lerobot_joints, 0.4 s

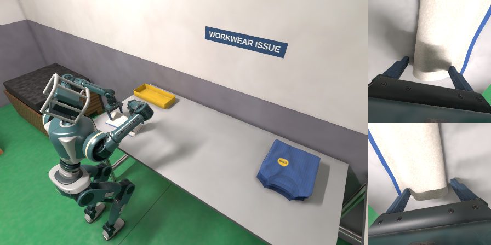R joints 117 20 -123 101 113 -65 -21, 439 -76 831, 0 -1 -100, 100 -1 0, 103. L joints 116 38 -122 109 104 -69 -27, 438 162 831, 3 0 -100, -100 0 -3, 101. Torso joints 259. Base. Camera -340 -1067 1923, 62 43 -66, 58 -82 0
{"right_j1.pos": 117.2, "right_j2.pos": 20.3, "right_j3.pos": -123.1, "right_j4.pos": 100.9, "right_j5.pos": 112.8, "right_j6.pos": -65.4, "right_j7.pos": -21.3, "right_grip.pos": 93, "left_j1.pos": 115.9, "left_j2.pos": 37.8, "left_j3.pos": -121.5, "left_j4.pos": 108.7, "left_j5.pos": 104.0, "left_j6.pos": -69.5, "left_j7.pos": -26.7, "left_grip.pos": 92, "t1.pos": 259.1, "forward.pos": 0.0, "left.pos": 0.0, "turn_left.pos": 0.0}

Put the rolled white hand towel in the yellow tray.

{"right_j1.pos": 116.5, "right_j2.pos": 20.1, "right_j3.pos": -123.4, "right_j4.pos": 100.8, "right_j5.pos": 112.2, "right_j6.pos": -64.8, "right_j7.pos": -21.1, "right_grip.pos": 88, "left_j1.pos": 115.6, "left_j2.pos": 37.4, "left_j3.pos": -122.3, "left_j4.pos": 108.6, "left_j5.pos": 103.7, "left_j6.pos": -68.5, "left_j7.pos": -26.6, "left_grip.pos": 71, "t1.pos": 257.4, "forward.pos": 0.0, "left.pos": 0.1, "turn_left.pos": 0.0}
